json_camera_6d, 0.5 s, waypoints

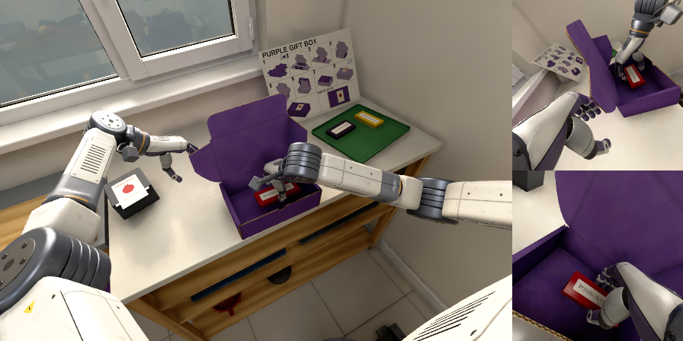R 58 60 685, 10 69 72, -41 -63 66, 45, tips 15 15 124, 21 75 126, 4 75 125, -13 75 122, -28 71 109. L -190 2 657, 26 71 66, -77 57 -30, 50, tips 16 -14 124, 21 -79 125, 4 -79 125, -12 -80 122, -28 -82 109. Base. Camera 1440, -9 -69 -72
{"right": {"position": [0.058, 0.060, 0.685], "rotation": [-0.908, 0.355, -0.223, -0.409, -0.628, 0.662], "gripper": 0.045, "thumb": [0.015, 0.015, 0.124], "index": [0.021, 0.075, 0.126], "middle": [0.004, 0.075, 0.125], "ring": [-0.013, 0.075, 0.122], "little": [-0.028, 0.071, 0.109]}, "left": {"position": [-0.190, 0.002, 0.657], "rotation": [0.588, 0.425, -0.689, -0.765, 0.568, -0.303], "gripper": 0.050, "thumb": [0.016, -0.014, 0.124], "index": [0.021, -0.079, 0.125], "middle": [0.004, -0.079, 0.125], "ring": [-0.012, -0.080, 0.122], "little": [-0.028, -0.082, 0.109]}, "base": [0.000, 0.000, 0.000]}

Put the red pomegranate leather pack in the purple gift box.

{"right": {"position": [0.063, 0.080, 0.708], "rotation": [-0.908, 0.352, -0.227, -0.409, -0.632, 0.658], "gripper": 0.030, "thumb": [0.015, 0.019, 0.124], "index": [0.021, 0.073, 0.126], "middle": [0.004, 0.074, 0.125], "ring": [-0.012, 0.073, 0.122], "little": [-0.028, 0.071, 0.109]}, "left": {"position": [-0.190, 0.002, 0.657], "rotation": [0.586, 0.415, -0.696, -0.764, 0.569, -0.303], "gripper": 0.050, "thumb": [0.016, -0.014, 0.124], "index": [0.021, -0.079, 0.125], "middle": [0.004, -0.080, 0.125], "ring": [-0.013, -0.080, 0.122], "little": [-0.027, -0.082, 0.109]}, "base": [0.000, 0.000, 0.000]}
